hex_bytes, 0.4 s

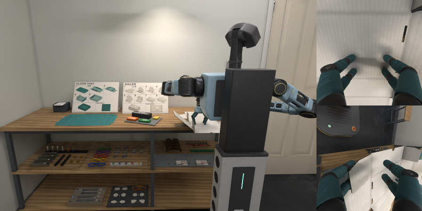R 516 487 1300, -64 77 -2, -77 -64 -2, 60, tips 19 -38 131, 19 39 131, -19 38 131, -19 -38 131. L 322 497 1442, 0 100 0, -100 0 -3, 60, tips 19 38 131, 19 -38 131, -19 -38 131, -19 38 131. Base. Camera 514, 0 25 97, 100 -1 0

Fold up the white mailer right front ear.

8039F279CB4980D7FD7758007FE80D800800800800800800800800800800800800800800800787800800800800800800800800800800800800800800800
